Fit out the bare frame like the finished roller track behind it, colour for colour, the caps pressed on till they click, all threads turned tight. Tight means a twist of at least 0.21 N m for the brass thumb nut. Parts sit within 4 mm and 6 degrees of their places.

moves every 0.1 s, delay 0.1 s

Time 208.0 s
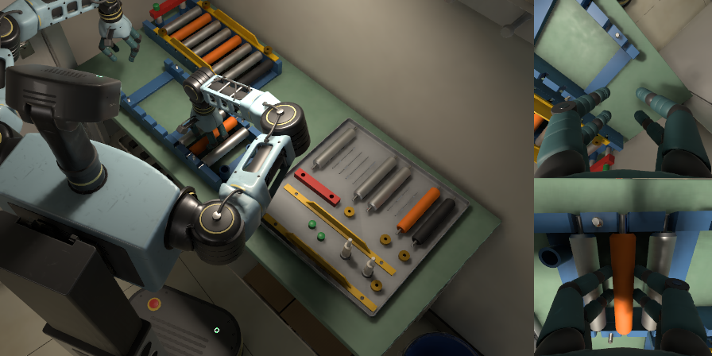C558 R462805475500600501429500570022t519481630i519520631m481520630r481481630e512725421 L399781532500600500400500503032t519524631i519476630m481476630r481525631e355710470

R501502499
hold
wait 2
Rt500514495i500475489m500476489r500523490
Rt500500501i500499500m500501500r500501500
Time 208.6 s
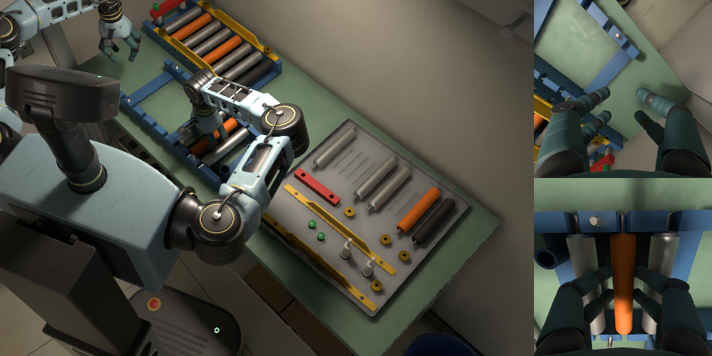C558 R462806475500600501429500570022t519481630i519520631m481520630r481481630e511726421 L399781532500600500400500503032t519524631i519476630m481476630r481525631e355710470

R500499498t500498500i500502500m500502500r500498500
R500498498t500498500i500503500m500503500r500497500
R500494499
R501487499
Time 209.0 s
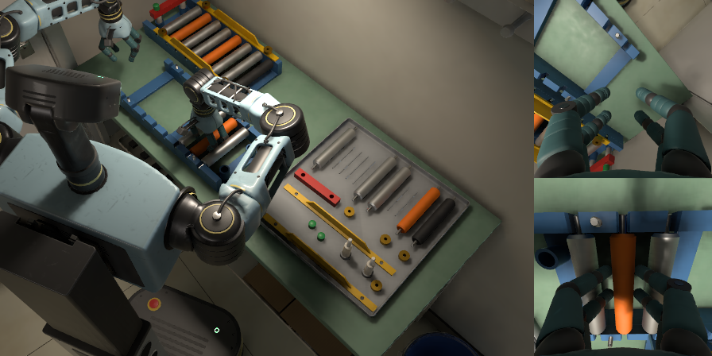C558 R462806475500600501429500570028t519478630i519523631m481523631r481478631e511726421 L399781532500600500400500503032t519524631i519476630m481476630r481525631e355710470

R503478498
R508471496t500499500i500501500r500499500e509483497
R524471491t500498500m500501500r500498500 Le504498500
R544476485
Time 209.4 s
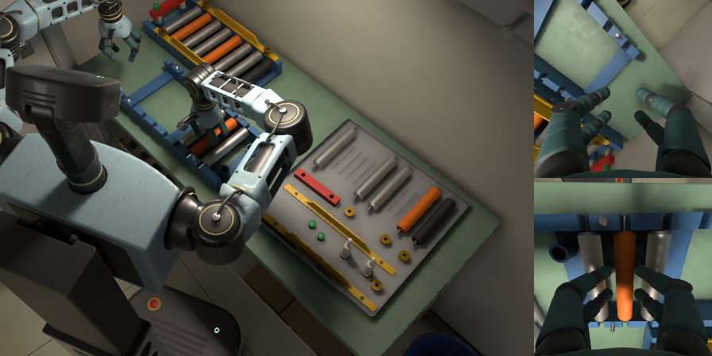C558 R463799475500600501429499570029t519478630i519524631m481524631r481477631e513723421 L399781532500600500400500503032t519524631i519476630m481476630r481525631e355710470

R567484478t500498501
R586492472
R597497468
R601500466499499500500e550498439
